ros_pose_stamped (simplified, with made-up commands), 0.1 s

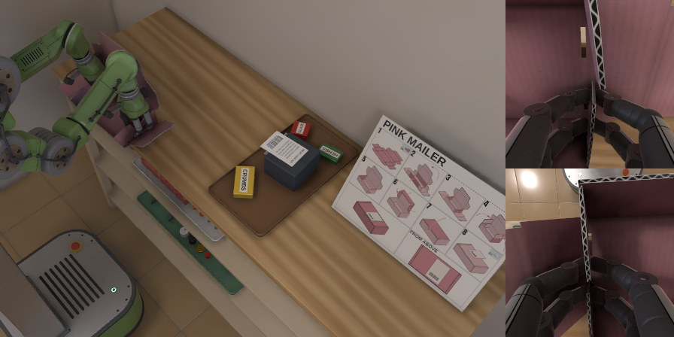R 430 -81 890, 1 0 -100, 0 100 0, 0, tips 18 -7 146, 18 7 146, -18 5 144, -18 -8 145. L 458 141 884, 22 0 -98, 0 100 0, 0, tips 18 9 145, 18 -5 146, -18 -7 144, -18 6 144. Base. Camera -73 -1092 2110, 42 43 -80, 71 -70 0
right_pose: {position: {x: 0.4301, y: -0.0810, z: 0.8903}, orientation: {x: 0.000, y: 1.000, z: 0.000, w: 0.007}}
right_gripper: {position: 0.0000}
right_thumb: {thumb_x: 0.0181, thumb_y: -0.0066, thumb_z: 0.1456}
right_index: {index_x: 0.0184, index_y: 0.0066, index_z: 0.1457}
right_middle: {middle_x: -0.0184, middle_y: 0.0053, middle_z: 0.1443}
right_ring: {ring_x: -0.0184, ring_y: -0.0075, ring_z: 0.1452}
left_pose: {position: {x: 0.4580, y: 0.1412, z: 0.8839}, orientation: {x: 0.002, y: 0.994, z: 0.000, w: 0.110}}
left_gripper: {position: 0.0000}
left_thumb: {thumb_x: 0.0182, thumb_y: 0.0088, thumb_z: 0.1454}
left_index: {index_x: 0.0184, index_y: -0.0046, index_z: 0.1455}
left_middle: {middle_x: -0.0184, middle_y: -0.0069, middle_z: 0.1442}
left_ring: {ring_x: -0.0184, ring_y: 0.0062, ring_z: 0.1442}
base: {forward: 0.0000, left: 0.0000, turn_left: 0.000}

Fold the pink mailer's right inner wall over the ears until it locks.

right_pose: {position: {x: 0.4301, y: -0.0812, z: 0.8813}, orientation: {x: -0.001, y: 1.000, z: 0.000, w: 0.000}}
right_thumb: {thumb_x: 0.0181, thumb_y: 0.0049, thumb_z: 0.1401}
right_index: {index_x: 0.0184, index_y: -0.0099, index_z: 0.1372}
right_middle: {middle_x: -0.0184, middle_y: -0.0102, middle_z: 0.1378}
right_ring: {ring_x: -0.0184, ring_y: 0.0100, ring_z: 0.1377}
left_pose: {position: {x: 0.4549, y: 0.1421, z: 0.8727}, orientation: {x: 0.002, y: 0.995, z: 0.000, w: 0.098}}
left_thumb: {thumb_x: 0.0177, thumb_y: 0.0093, thumb_z: 0.1455}
left_index: {index_x: 0.0184, index_y: -0.0047, index_z: 0.1456}
